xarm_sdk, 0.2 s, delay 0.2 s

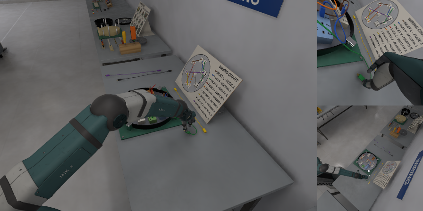R 613 -490 43, -5 -7 -100, 81 -58 0, 13, tips 15 27 124, 16 67 126, 6 44 74. Base. Camera -69 -353 766, 76 2 -65, 2 -100 0
arm.set_servo_cartesian([613.1, -490.3, 42.9, -179.8, 5.0, 54.3])
arm.set_gripper_position(119)
arm.move_thumb(14.8, 26.8, 124.4)
arm.move_index(15.7, 66.8, 125.7)
arm.move_middle(6.1, 43.6, 74.2)
base.move(0.0, 0.0, 0.0)

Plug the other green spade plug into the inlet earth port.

arm.set_servo_cartesian([614.1, -493.7, 15.9, -179.8, 5.0, 54.3])
arm.set_gripper_position(15)
arm.move_thumb(15.5, 36.4, 121.9)
arm.move_index(16.1, 57.3, 123.0)
arm.move_middle(6.2, 43.6, 71.4)
